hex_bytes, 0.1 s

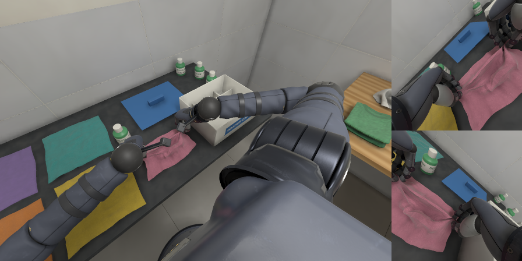R -52 537 420, -5 100 0, -70 -4 71, 1, tips 17 42 123, 22 58 125, 4 57 125, -12 53 122, -28 54 109. L -199 537 305, 0 100 8, 42 7 -90, 0, tips 16 -42 123, 21 -55 125, 4 -54 125, -12 -50 122, -28 -52 109. Base. Head -48 52. Camera 601, 0 79 62, 100 0 0

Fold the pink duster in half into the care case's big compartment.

8018037C0800800800FFF8008008008008008008008008008008008008008008008027FB7C0800800800FFF800800800800800800800800800800800800800800800800800800800800
